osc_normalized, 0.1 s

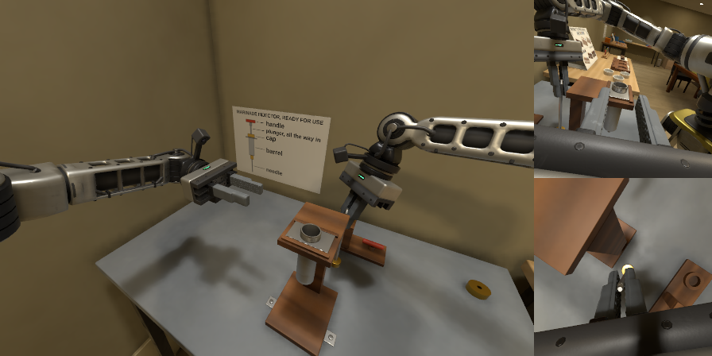R 485 -175 202, -9 35 -93, 97 24 0, 7. L 453 28 297, -53 -85 0, -85 53 0, 34. Base. Camera 131 -1 505, 88 -1 -48, -1 -100 0

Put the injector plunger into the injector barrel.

[0.000, 0.001, 0.156, -0.003, 0.000, -0.060, 1.00, 0.000, 0.000, 0.000, 0.000, 0.000, 0.000, 0.39, 0.000, 0.000, 0.000]
